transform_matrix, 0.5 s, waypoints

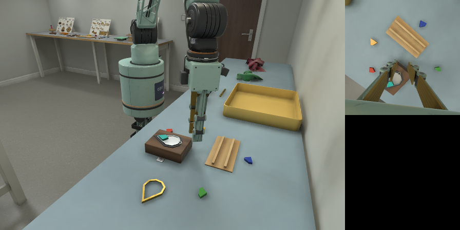R 577 -560 95, -1 0 -100, 54 -84 -1, 42. Camera 759 -1137 462, -38 81 -46, 90 43 2
matrix: 0.841 0.540 -0.012 0.577 0.541 -0.841 0.001 -0.560 -0.010 -0.007 -1.000 0.095; gripper: 0.042

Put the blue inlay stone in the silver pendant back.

matrix: 0.849 0.529 -0.001 0.755 0.529 -0.849 -0.004 -0.521 -0.003 0.003 -1.000 0.063
